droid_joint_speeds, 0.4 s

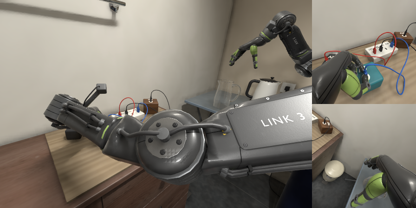R joints 70 67 -32 124 -105 103 -135, 413 -304 314, 0 0 -100, 100 0 0, 96, tips 15 -12 123, 21 106 124, 4 106 125, -13 107 122, -28 104 102. L joints 59 40 -36 37 100 -66 -24, 633 350 81, -6 -59 -80, -98 18 -6, 2, tips 19 -34 106, 19 -57 108, 6 -45 62, -10 -44 55, -22 -42 50. Torso joints 402. Base. Camera 162 550 378, 67 -64 -38, -68 -74 5

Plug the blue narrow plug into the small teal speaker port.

[0.00, 0.00, 0.00, 0.00, 0.00, 0.00, 0.00, 0.00, 0.000, 0.000, 0.000, 0.000, 0.000, 0.000, 0.000, 0.000, 0.000, 0.000, 0.000, 0.000, 0.000, 0.000, 0.000, -0.02, -0.03, 0.01, -0.03, 0.00, 0.02, -0.03, 1.00, 0.000, 0.000, 0.000, 0.000, 0.000, 0.000, 0.000, 0.000, 0.000, 0.000, 0.000, 0.000, 0.000, 0.000, 0.000, 0.000, 0.000, 0.000, 0.002]
